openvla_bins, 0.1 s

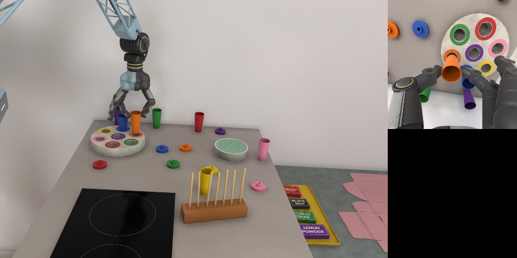R -232 -65 1398, -6 90 42, -98 1 -18, 36, tips 0 -33 175, 30 95 176, 0 27 178, -30 94 176. Camera 687, 7 -90 -43

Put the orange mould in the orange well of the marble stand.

128 131 129 128 128 128 36 128 128 128 128 128 128 128 128 128 128 128 128
